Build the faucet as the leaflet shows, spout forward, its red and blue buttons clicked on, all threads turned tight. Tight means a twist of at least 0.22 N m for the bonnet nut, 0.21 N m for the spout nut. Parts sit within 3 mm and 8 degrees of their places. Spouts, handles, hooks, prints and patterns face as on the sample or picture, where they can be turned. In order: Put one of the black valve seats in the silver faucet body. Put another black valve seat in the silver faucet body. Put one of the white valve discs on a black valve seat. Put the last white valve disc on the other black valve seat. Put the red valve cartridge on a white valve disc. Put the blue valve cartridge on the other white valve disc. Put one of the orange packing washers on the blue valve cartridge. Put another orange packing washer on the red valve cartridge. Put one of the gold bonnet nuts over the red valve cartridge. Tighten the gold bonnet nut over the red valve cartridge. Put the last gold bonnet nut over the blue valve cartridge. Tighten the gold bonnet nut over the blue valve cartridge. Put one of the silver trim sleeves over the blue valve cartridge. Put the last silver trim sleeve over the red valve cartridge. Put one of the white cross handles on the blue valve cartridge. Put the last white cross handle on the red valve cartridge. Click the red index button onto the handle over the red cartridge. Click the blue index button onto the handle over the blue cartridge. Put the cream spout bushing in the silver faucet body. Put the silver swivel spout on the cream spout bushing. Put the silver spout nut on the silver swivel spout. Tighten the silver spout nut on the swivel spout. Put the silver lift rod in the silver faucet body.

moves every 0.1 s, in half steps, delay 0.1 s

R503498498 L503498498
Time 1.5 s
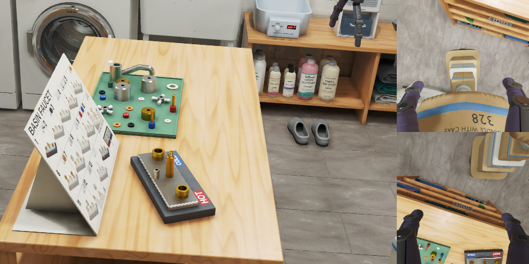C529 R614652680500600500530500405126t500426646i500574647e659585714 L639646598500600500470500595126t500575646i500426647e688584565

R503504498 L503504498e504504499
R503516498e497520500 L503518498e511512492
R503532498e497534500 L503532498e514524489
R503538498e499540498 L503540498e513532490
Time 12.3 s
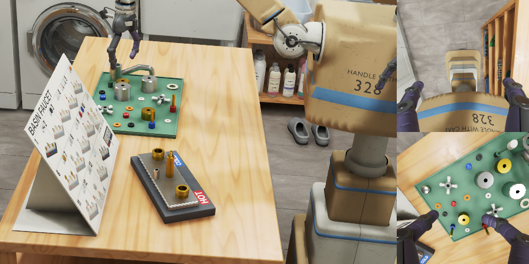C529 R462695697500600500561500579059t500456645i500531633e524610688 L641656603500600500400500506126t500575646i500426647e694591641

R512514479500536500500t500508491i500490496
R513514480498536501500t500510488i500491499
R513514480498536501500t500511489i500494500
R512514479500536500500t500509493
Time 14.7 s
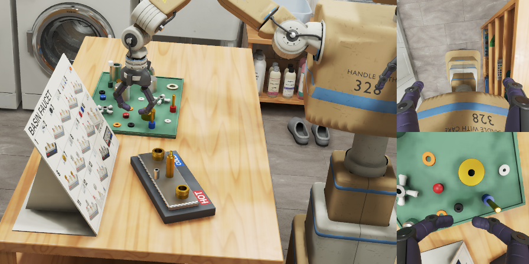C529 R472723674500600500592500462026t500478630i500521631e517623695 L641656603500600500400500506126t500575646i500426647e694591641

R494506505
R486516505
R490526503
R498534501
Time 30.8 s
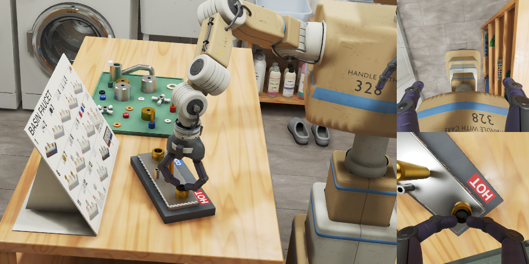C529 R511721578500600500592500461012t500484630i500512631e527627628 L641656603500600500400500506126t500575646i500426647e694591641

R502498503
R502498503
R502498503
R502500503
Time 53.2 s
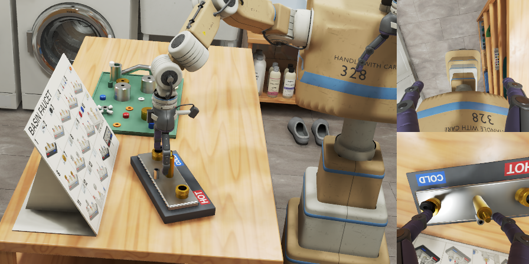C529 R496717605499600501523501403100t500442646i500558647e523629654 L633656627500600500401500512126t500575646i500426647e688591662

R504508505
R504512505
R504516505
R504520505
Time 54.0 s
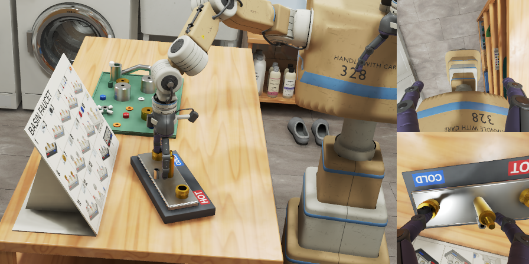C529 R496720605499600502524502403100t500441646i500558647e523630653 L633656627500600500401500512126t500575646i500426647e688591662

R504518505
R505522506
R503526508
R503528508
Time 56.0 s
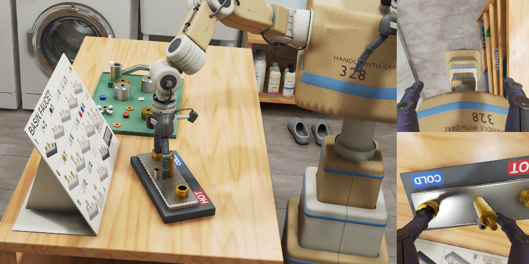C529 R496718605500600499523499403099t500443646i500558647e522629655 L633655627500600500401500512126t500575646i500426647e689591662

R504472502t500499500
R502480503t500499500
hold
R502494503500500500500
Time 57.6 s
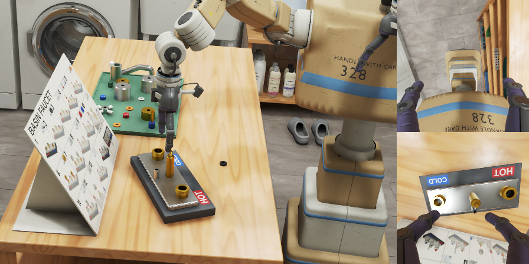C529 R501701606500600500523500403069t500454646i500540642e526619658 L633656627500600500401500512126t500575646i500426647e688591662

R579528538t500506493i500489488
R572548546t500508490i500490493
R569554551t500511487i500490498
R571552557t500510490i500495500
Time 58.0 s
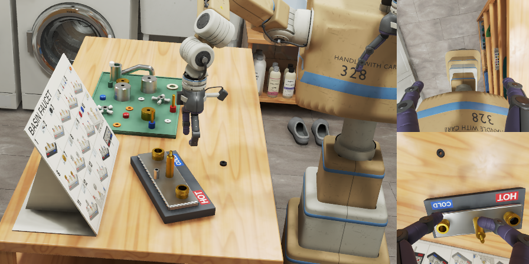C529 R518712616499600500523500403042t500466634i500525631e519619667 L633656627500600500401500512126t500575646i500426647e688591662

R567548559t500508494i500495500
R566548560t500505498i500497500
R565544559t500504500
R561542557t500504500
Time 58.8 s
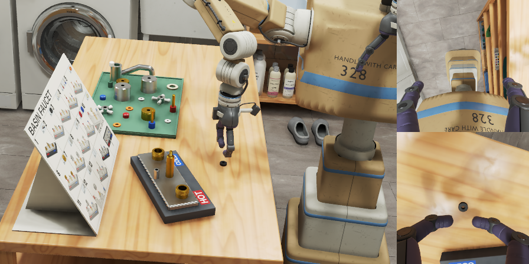C529 R537727634500600500523500403026t500478630i500521631e513626672 L633656627500600500401500512126t500575646i500426647e688591662

hold
hold
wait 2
R500496500
hold
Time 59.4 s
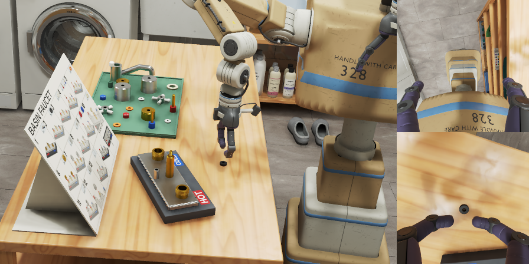C529 R537727634500600500523500403026t500479630i500521631e513626671 L633656627500600500401500512126t500575646i500426647e688591662

hold
hold
R502508499
R502522499
R502530499
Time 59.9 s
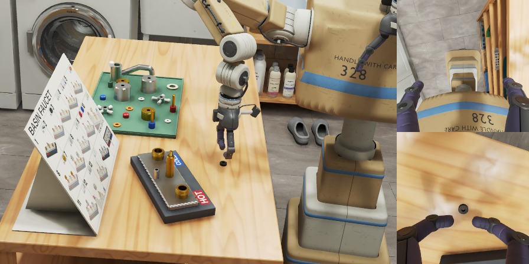C529 R537730634500600500523500403026t500479630i500521631e513627670 L633656627500600500401500512126t500575646i500426647e688591662

R503534500
R501528502
R502518503
R502508503
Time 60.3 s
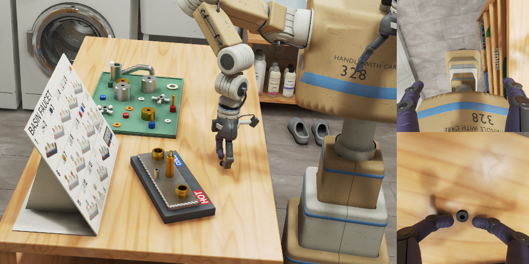C529 R537737633500600500523500403026t500479630i500521631e513630667 L633656627500600500401500512126t500575646i500426647e688591662

hold
hold
R504496502
hold
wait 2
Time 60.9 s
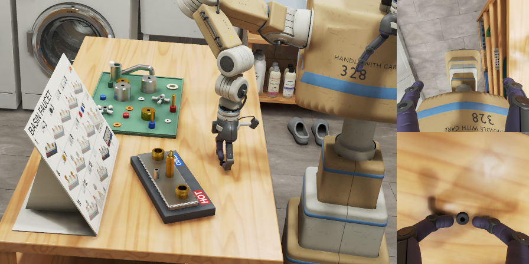C529 R537737634500600500523500403026t500479630i500521631e513630667 L633656627500600500401500512126t500575646i500426647e688591662

Rt500503500i500495500
hold
Ri500495500
Rt500503500i500495500
Rt500503500i500495500
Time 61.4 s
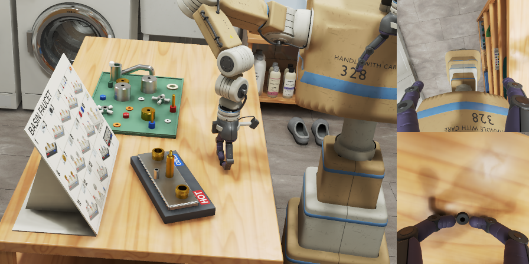C529 R537737634500600500523500403017t500482630i500516631e513630667 L633656627500600500401500512126t500575646i500426647e688591662

Rt500504500i500495500
Rt500500498i500497498
Rt500502498i500495497
R502498503t500503498i500493497
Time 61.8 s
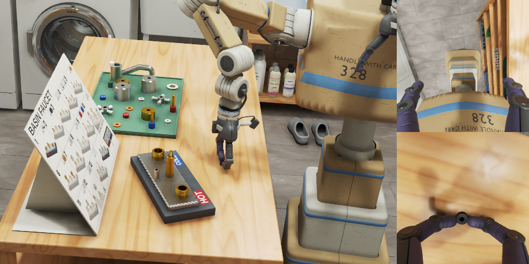C529 R537737634500600500523500403013t500483630i500513630e513630667 L633656627500600500401500512126t500575646i500426647e688591662

Ri500495498
Rt500504499i500494498
Rt500505498i500494497
Ri500492497
Rt500506497i500491496
R503496500
R503494500t500507497i500490495
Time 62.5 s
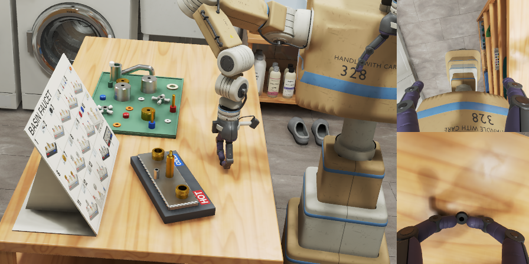C529 R537737634500600500523500403013t500483630i500513631e513630667 L633656627500600500401500512126t500575646i500426647e688591662

R501492502t500508496i500489494
R502488503t500506497i500491496
R502486503t500505498i500493497
R503488500
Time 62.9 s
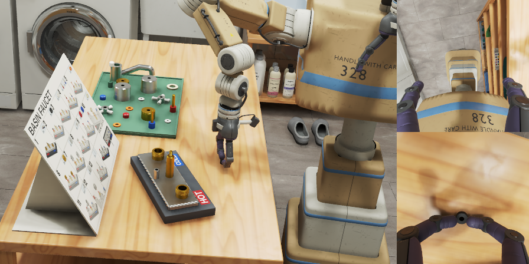C529 R537735634500600500523500403012t500484630i500512631e513629668 L633656627500600500401500512126t500575646i500426647e688591662

R503492500i500493496
hold
hold
R493496500
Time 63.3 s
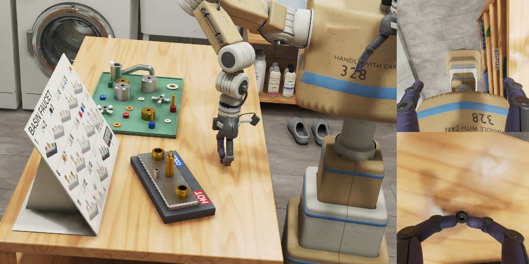C529 R537734634500600500523500403012t500484631i500512631e513629668 L633656627500600500401500512126t500575646i500426647e688591662

R483494498
R476494495
R474492492500500500500
R472492493
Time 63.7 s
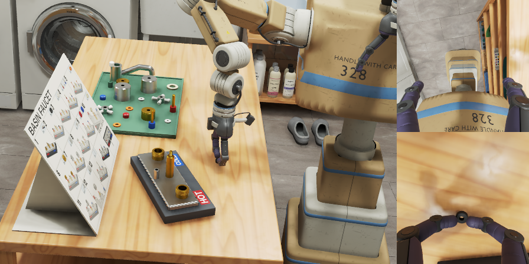C529 R532733632500600500523500403012t500484631i500512631e512629670 L633656627500600500401500512126t500575646i500426647e688591662

R472492493
R476494495
R482494496
hold
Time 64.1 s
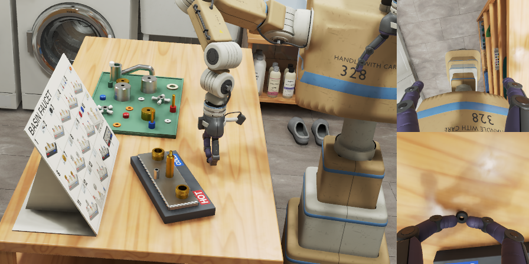C529 R527733631500600500523500403012t500484631i500512631e511630672 L633656627500600500401500512126t500575646i500426647e688591662

R500496500
hold
hold
R493480500
R479464496
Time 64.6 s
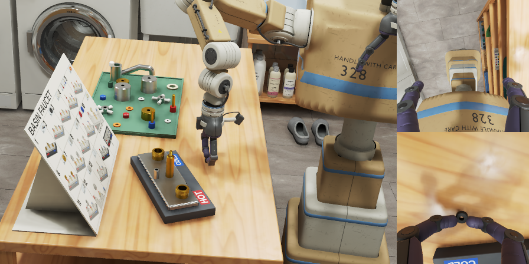C529 R526732630500600500523500403012t500484631i500512631e511629672 L633656627500600500401500512126t500575646i500426647e688591662

R458454487
R437452483
R423452478t500505497i500492496
R415456474i500493496
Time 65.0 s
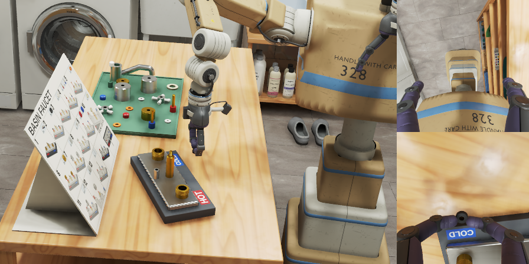C529 R511721625501600500523500403012t500484631i500512631e511626675 L633656627500600500401500512126t500575646i500426647e688591662

R414464472t500506497i500492496
R418476474t500507496i500490495
R437490483i500489494
R456502488i500490495
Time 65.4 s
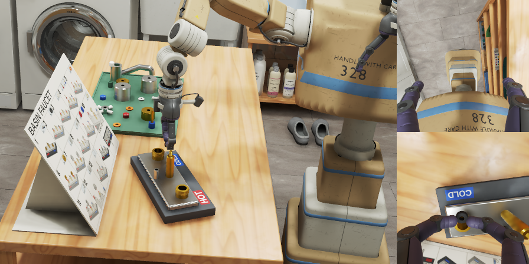C529 R495718620501600500523500403012t500484631i500512631e514626670 L633656627500600500401500512126t500575646i500426647e688591662

R478502494t500506497i500491496
R494500499t500505497i500493496
hold
R502496503
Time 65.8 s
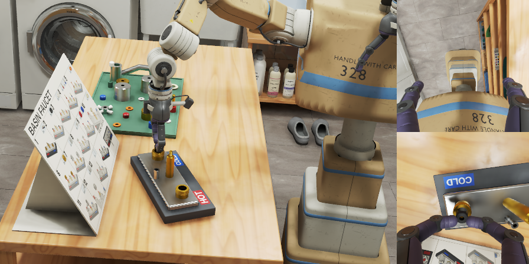C529 R493719620500600500523500403012t500484631i500512631e514627668 L633656627500600500401500512126t500575646i500426647e688591662

hold
R504500502
R504502502
R504504502
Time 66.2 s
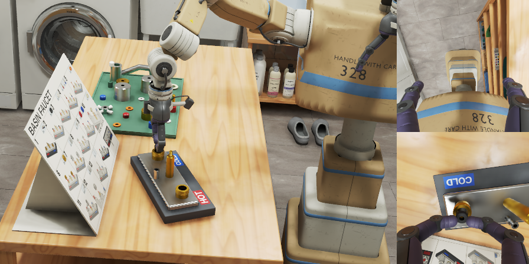C529 R493719620500600500523500403012t500484631i500512631e514627668 L633656627500600500401500512126t500575646i500426647e688591662

R504504502
R504502502
R502502503
R501502502
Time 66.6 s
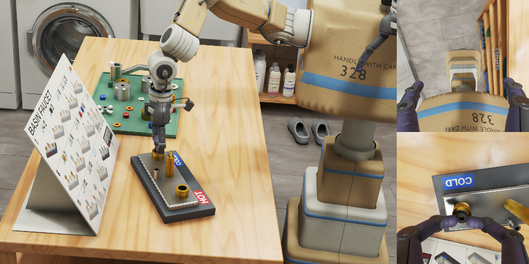C529 R493721620500600500523500403012t500484631i500512631e514628668 L633656627500600500401500512126t500575646i500426647e688591662

hold
R502500503
R502500503
R501500502i500492496
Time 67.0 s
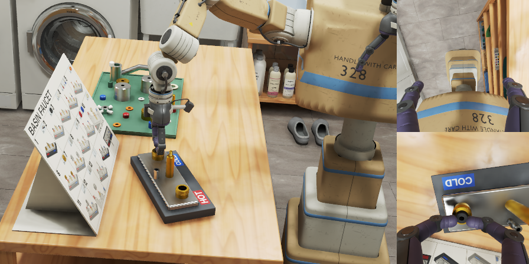C529 R493721620500600500523500403012t500484630i500512631e514628668 L633656627500600500401500512126t500575646i500426647e688591662

R501502502t500506496i500491495
Rt500507496i500489494
Rt500508496i500488494
R502498503t500509495i500487492
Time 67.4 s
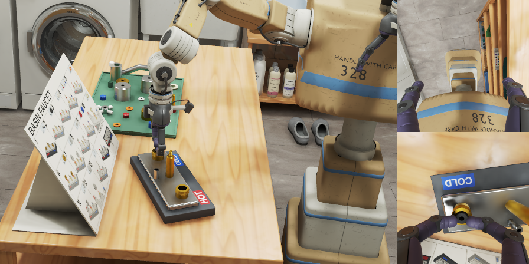C529 R493721620500600500523500403012t500484630i500513631e514628667 L633656627500600500401500512126t500575646i500426647e688591662

Rt500510495i500485492
hold
R502498503500492500500
R502500503500484500500
R504500502500482500500
R504500502500482500500
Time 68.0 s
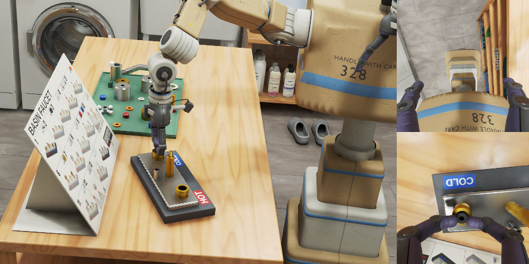C529 R493721620500600500531500405012t500484630i500512631e514628667 L633656627500600500401500512126t500575646i500426647e688591662

R504500502500482500500
R504500502500482500500
R502500503500488500500
hold
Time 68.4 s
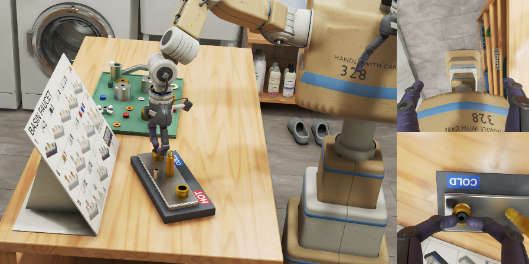C529 R493722620500600500542500409012t500484630i500512631e514627667 L633656627500600500401500512126t500575646i500426647e688591662

hold
R502496503
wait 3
R503498500500498500500t500508495i500487492
R503498500500496500500t500503498i500494497
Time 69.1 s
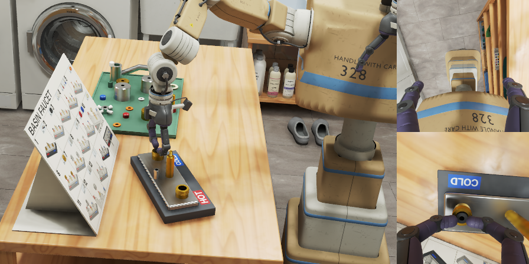C529 R493722620500600500543500410012t500484631i500512631e514627667 L633656627500600500401500512126t500575646i500426647e688591662

R503498500500494500500t500499500i500501500
R502496503500494500500t500497500i500503500
R502496503500496500500t500495500i500506500
R504496502500496500500t500494500i500509500
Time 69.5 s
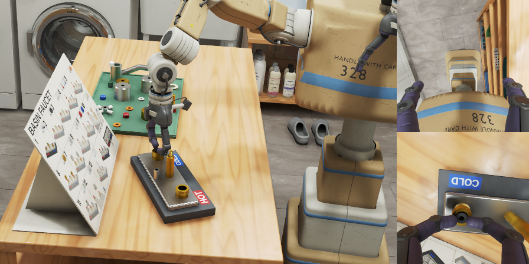C529 R493722620500600500546500411017t500481631i500515631e515627667 L633656627500600500401500512126t500575646i500426647e688591662

Rt500497500i500507500
Ri500504500
R501496502
hold
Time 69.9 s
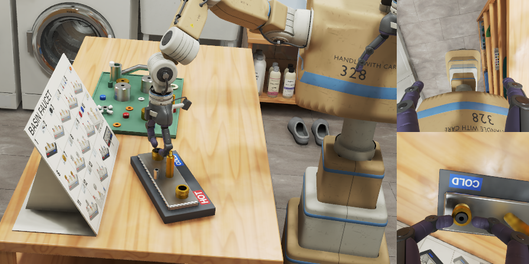C529 R493722620500600501547500412027t500478631i500521631e515627667 L633656627500600500401500512126t500575646i500426647e688591662

R502494503t500495500i500505500
R502480503t500488503i500517508
R502460503t500483511i500525515
R503436500t500471514i500528513
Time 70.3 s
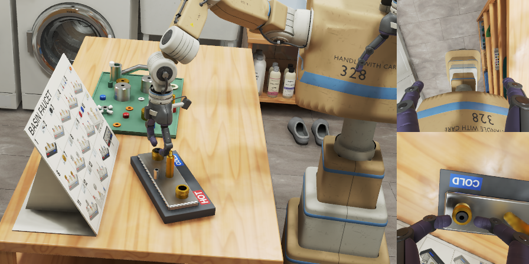C529 R493718620500600500547500412052t500467635i500536639e515625667 L633656627500600500401500512126t500575646i500426647e688591662

R504420499500502500500t500476511i500522507
R506420485500508500500
R510434470500518500500
R514466452500526500500t500497500
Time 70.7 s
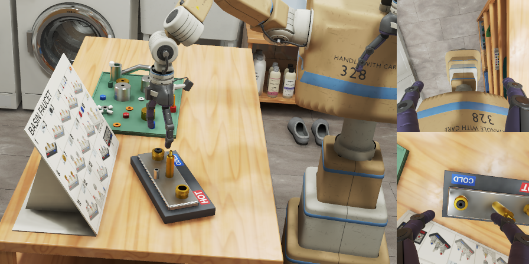C529 R494703616500600500541500409097t500443646i500557646e521618665 L633656627500600500401500512126t500575646i500426647e688591662

R515498444500530500500
R513534455500524500500
R510558470500518500500
R505556486
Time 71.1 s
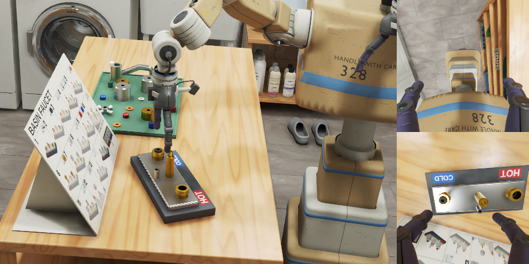C529 R496707606501600501525500403099t500442646i500557646e524625655 L633656626500600500401500512126t500575646i500426647e688591662

R503542498498502501500
R502520503
hold
hold
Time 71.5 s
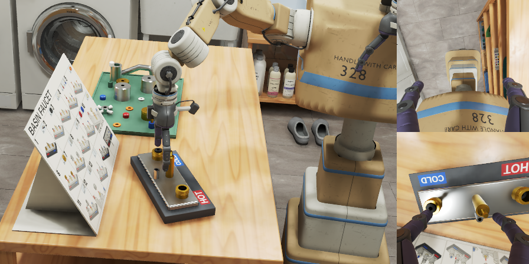C529 R496715605500600500523500403099t500441646i500557646e523628654 L633656627500600500401500512126t500575646i500426647e688591662

hold
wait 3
R504496505
hold
hold
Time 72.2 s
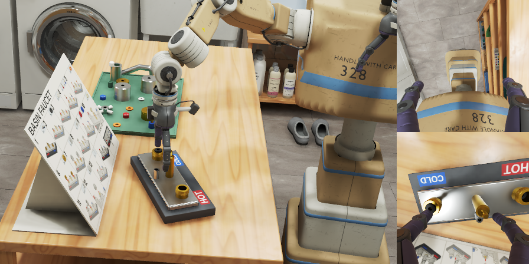C529 R496715605500600500523500403099t500441646i500557646e523628655 L633656627500600500401500512126t500575646i500426647e688591662

hold
R502500503
R502504503
R502506503
R504506502
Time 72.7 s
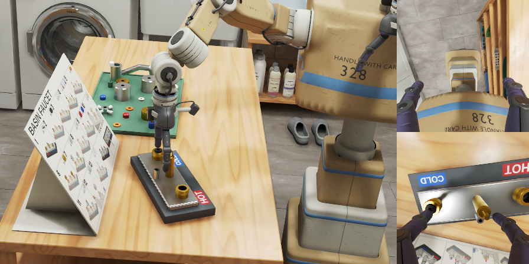C529 R496716605500600500523500403099t500441646i500557646e522629655 L633656627500600500401500512126t500575646i500426647e688591662

R504506502
R502506503
R502506503
R504508502
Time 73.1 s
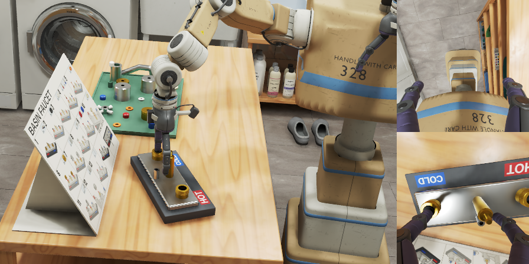C529 R496718605500600500523500403099t500441646i500557646e522630654 L633656627500600500401500512126t500575646i500426647e688591662

R504510502
R502510503
R501508502t500501500
R503508500
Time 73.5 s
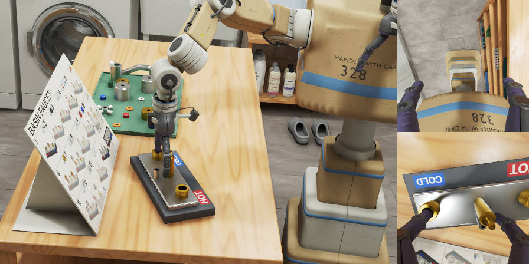C529 R496720606500600501523501403101t500440646i500557646e522631654 L633656627500600500401500512126t500575646i500426647e688591662

R503512500t500502500
R501512502
R501512502
R501512502t500503501
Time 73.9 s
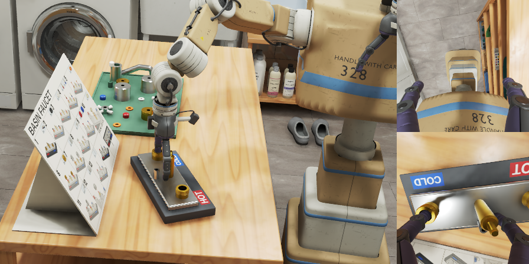C529 R496722605500600501523501403101t500440645i500557646e522632653 L633656627500600500401500512126t500575646i500426647e688591662

R501514502
R501518504t500504501
R501518504t500505502
R500496503497500500500
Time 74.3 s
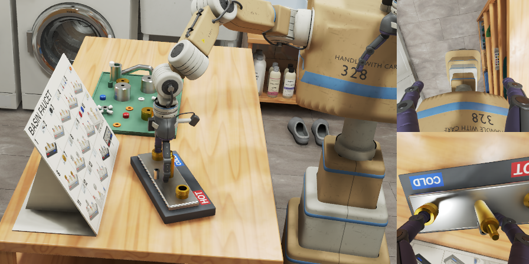C529 R497723605499600503523503403102t500439645i500557646e523633652 L633656627500600500401500512126t500575646i500426647e688591662

Rt500506502
Rt500505502
hold
hold
